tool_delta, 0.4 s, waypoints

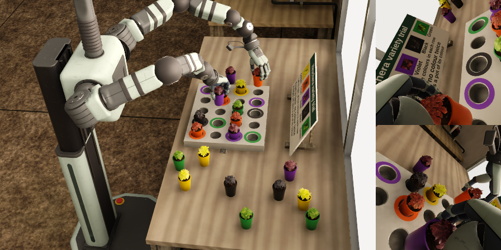R 26 1235 1627, 0 100 0, 65 0 76, 38, tips 12 14 104, 18 65 105, 4 65 105, -11 60 102. L 197 1239 1747, 0 100 0, -58 0 81, 39, tips 13 -14 105, 18 -65 105, 3 -65 105, -10 -59 102. Base. Camera 1370, -5 65 76, 100 8 0

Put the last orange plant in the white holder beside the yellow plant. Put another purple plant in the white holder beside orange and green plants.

R508515509499500500485t500509499i500495500m499496499r500500500 L490511504500499500485t501491499i500506499m500504499r500500500 B500500500
